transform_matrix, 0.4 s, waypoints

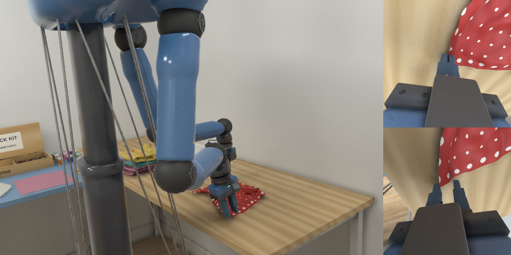R 281 -68 831, 24 4 -97, 96 16 24, 26. L 471 269 824, 0 0 -100, -96 -29 0, 2. Base. Camera -304 -1041 1368, 42 88 -20, 89 -44 -7
right matrix: -0.164 0.957 0.239 0.281 0.986 0.160 0.036 -0.068 -0.003 0.241 -0.970 0.831; gripper: 0.026
left matrix: 0.288 -0.958 0.001 0.471 -0.958 -0.288 0.001 0.269 -0.001 -0.001 -1.000 0.824; gripper: 0.002
base: 0.000 0.000 0.000

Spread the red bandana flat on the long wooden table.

right matrix: -0.165 0.956 0.242 0.281 0.986 0.160 0.041 -0.068 0.000 0.245 -0.969 0.871; gripper: 0.038
left matrix: 0.287 -0.958 0.001 0.471 -0.958 -0.287 0.001 0.269 -0.001 -0.001 -1.000 0.824
base: 0.000 0.000 -0.001
